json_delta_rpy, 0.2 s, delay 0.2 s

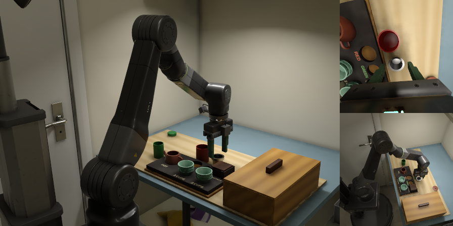R 557 92 65, 0 0 -100, 100 6 0, 63. Base. Camera -339 -805 641, 57 76 -32, 79 -61 -3

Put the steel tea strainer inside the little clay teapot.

{"arm": {"position": {"x": -0.2, "y": 0.3, "z": -2.0}, "grip": 0.39}}
